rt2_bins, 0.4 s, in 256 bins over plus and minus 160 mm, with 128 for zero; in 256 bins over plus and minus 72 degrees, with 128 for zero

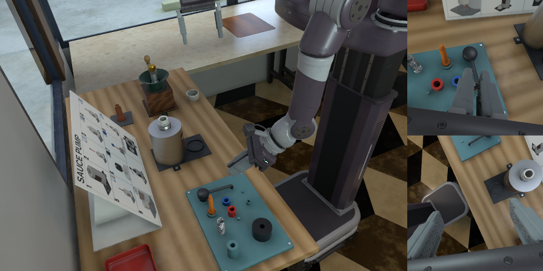R 418 -158 377, 9 36 -93, 93 -37 -5, 94. L 501 124 115, 64 -37 -68, -50 -86 -1, 11. Base. Camera 809 615 743, -32 -69 -65, -87 48 -8

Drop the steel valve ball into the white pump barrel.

0 128 128 128 128 128 128 0 149 62 153 128 128 115 235 128 128 128
